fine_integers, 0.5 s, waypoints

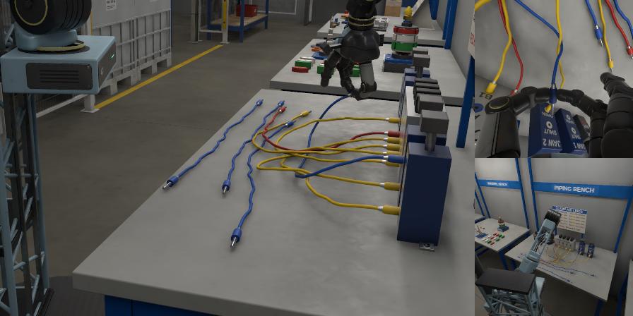R 782 10 961, 6 23 -97, -28 94 21, 7, tips 0 -17 158, 30 94 176, 0 13 160, -30 95 176. Base. Camera 367 -1426 1293, 9 94 -33, 100 -8 4
78248,992,96121,-4197,30001,3439,715,0,-1698,15758,3034,9408,17597,0,1348,16000,-3034,9505,17596,0,0,0

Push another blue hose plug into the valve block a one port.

78813,-8403,94797,3333,29800,4028,0,0,-858,15246,3034,9506,17580,0,-1,15253,-3034,9575,17570,33,-1,8
